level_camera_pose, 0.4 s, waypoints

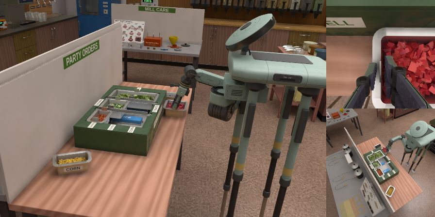R 111 748 1763, -31 95 5, 16 0 99, 14. Base. Camera 829, 2 40 92, 100 -5 0
R528687691469595505516500599014 B500500500

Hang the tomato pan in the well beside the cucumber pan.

R528688691470595505516500599000
